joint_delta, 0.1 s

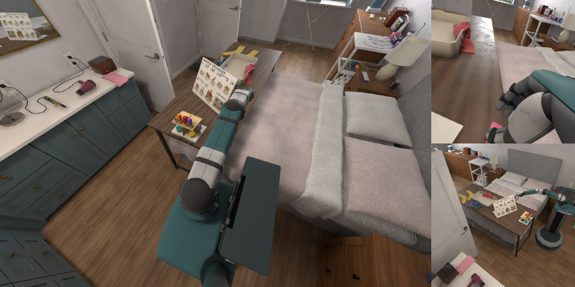R joints 92 75 44 16 42, 68 -821 929, 39 -26 -88, -56 -83 0, 30, tips 15 24 124, 21 69 126, 5 69 125. Torso joints 707. Base. Head -70 55. Camera -35 105 1648, 20 -54 -82, -94 -34 0

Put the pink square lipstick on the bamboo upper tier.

R501511490498498499t500500500i500500500m500500500 B500500500 E500500
